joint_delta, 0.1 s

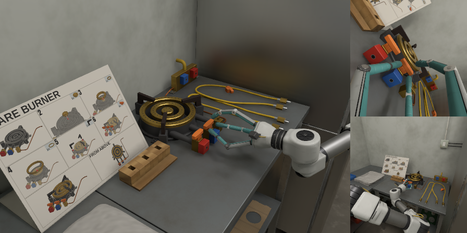R joints 28 53 -57 113 -39 -63 156, 687 -286 893, 97 -19 -14, -10 -87 49, 38, tips 0 -25 199, 22 13 200, -22 13 199. Torso joints 287. Base. Camera 429 585 1489, 36 -77 -53, -91 -42 0

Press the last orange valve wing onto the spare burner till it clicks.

R523516505551545470460499t500500500i500499500m499501500 B500500500
